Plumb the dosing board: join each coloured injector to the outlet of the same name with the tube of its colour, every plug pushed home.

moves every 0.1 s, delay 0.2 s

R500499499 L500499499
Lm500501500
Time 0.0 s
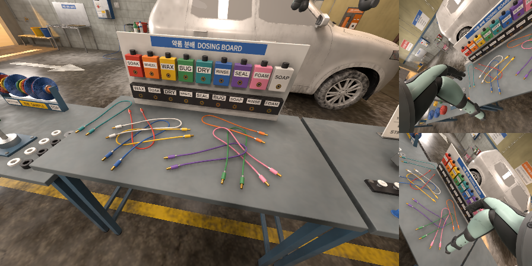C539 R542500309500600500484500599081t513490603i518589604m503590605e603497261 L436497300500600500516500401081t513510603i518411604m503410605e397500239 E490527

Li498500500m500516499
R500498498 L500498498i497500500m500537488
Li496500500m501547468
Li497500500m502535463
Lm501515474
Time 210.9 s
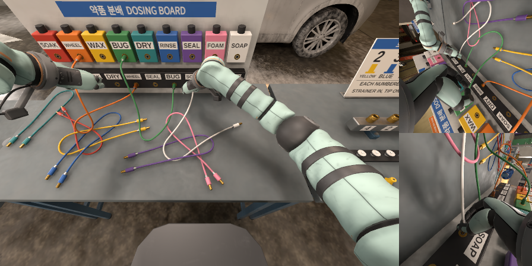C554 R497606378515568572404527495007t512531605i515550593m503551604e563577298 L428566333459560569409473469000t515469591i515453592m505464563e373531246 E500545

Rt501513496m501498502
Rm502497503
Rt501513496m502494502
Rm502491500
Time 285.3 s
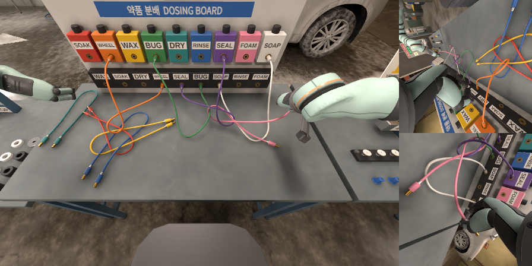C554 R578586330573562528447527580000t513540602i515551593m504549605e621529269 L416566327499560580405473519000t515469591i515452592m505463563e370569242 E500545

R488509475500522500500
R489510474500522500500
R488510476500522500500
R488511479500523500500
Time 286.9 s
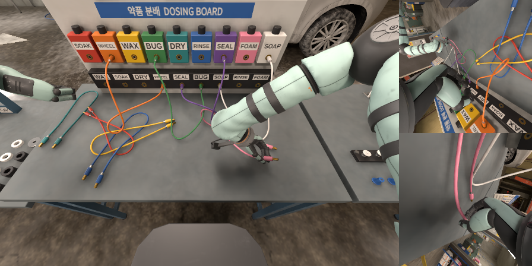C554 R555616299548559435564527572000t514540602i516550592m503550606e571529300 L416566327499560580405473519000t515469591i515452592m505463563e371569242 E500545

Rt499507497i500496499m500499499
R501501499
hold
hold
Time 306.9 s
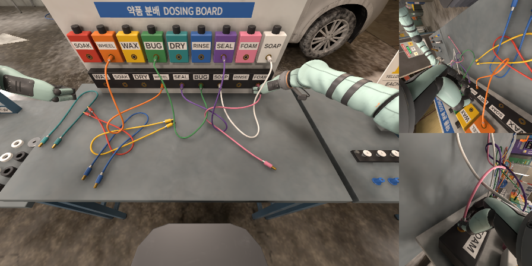C554 R570606381502559581405526483006t515535603i515555592m504553607e612557284 L416566327499560580405473519000t515469591i515452592m505463563e370569242 E500545

Rt499510495i500499500m500499500
Rt497480501
Rt499478500m500499500
Rt502477500i500499500
Rt501487499
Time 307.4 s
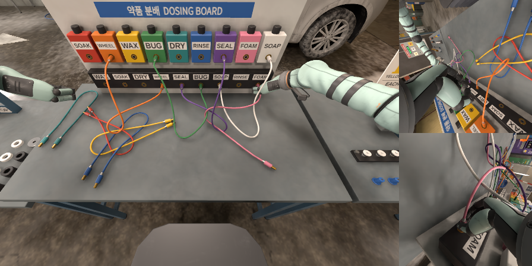C554 R570606381502559581405526483009t514533603i515555593m503554608e612557283 L416566327499560580405473519000t515469591i515452592m505463563e370569241 E500545

Rt500496500
Rt499502500
hold
hold
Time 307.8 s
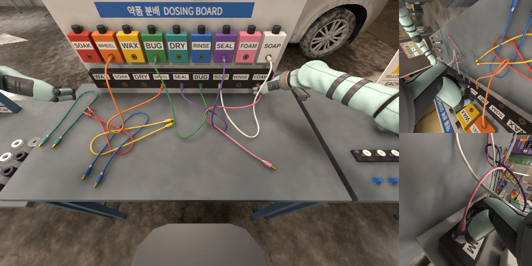C554 R570606381503559581405527484030t514512603i515555593m503554608e612557283 L416566327499560580405473519000t515469591i515452592m505463563e371569242 E500545

Rt500502501
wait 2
R503488494500504500500t499489498i499498499m501482478e505485496
R506477488500509500500t499487494m502482455
R515476481500515499500
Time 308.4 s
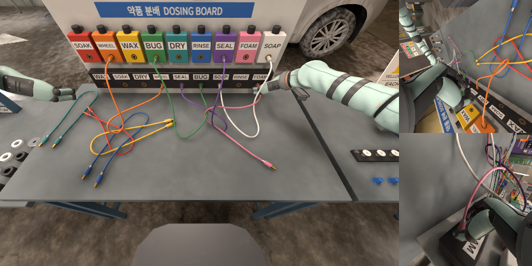C554 R570606381503559581405527484027t514515604i515555593m503554608e612557283 L416566327499560580405473519000t515469591i515452592m505463563e371569242 E500545

R521479476500521499500t499497494i500500499
R520477475500524500500t500503493
R515472475499524501500t500505493
R507468478499524501500t500505494m500500499
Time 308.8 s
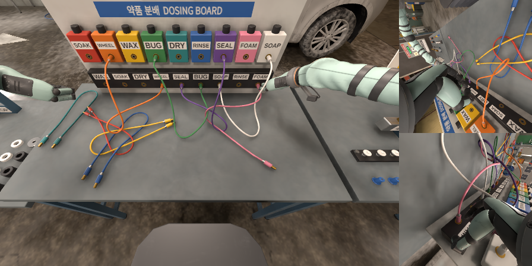C554 R575598375518559579404528501028t513504599i515553592m505536565e618540277 L416566327499560580405473519000t515469591i515452592m505463563e370569241 E500545

R501465481499525500500t500504497
R496468477500525500500t500505498
R490475472500525500500e495485500
R486486467499525500500t501505500e490487507
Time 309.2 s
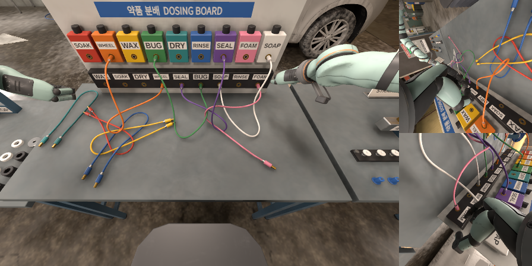C554 R580584364547559565412527539022t513510591i515553591m505536562e620529270 L416566327499560580405473519000t515469591i515452592m505463563e370569242 E500545

R482497465499525500500e485490514
R480505465500525500500t501503500
R481510466499525499500t500505500
R481512467499525500500t500505500
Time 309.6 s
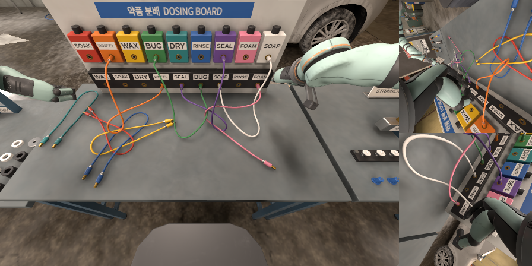C554 R576578352565560547429527565018t513515590i515553591m505536562e617524272 L416566327499560580405473519000t515469591i515452592m505463563e370569242 E500545

R481512466499525500500t501505500
R480512466499524499500t501505500
R480512466499524499500t501505500
R482513466499525500500t500505500
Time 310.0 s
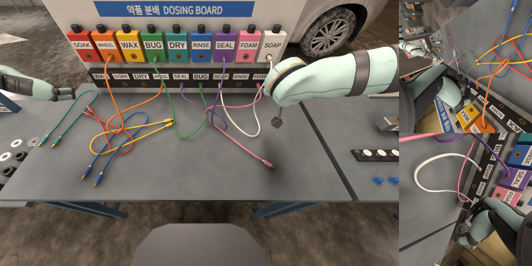C554 R568582336577560520457526587012t514520591i515553591m505536562e606520282 L416566327499560580405473519000t515469591i515452592m505463563e370569242 E500545

R483515467499525500500t500504500
R486519469499525500500t500503500
R489524471499525500500t500503500
R494529476499525500500
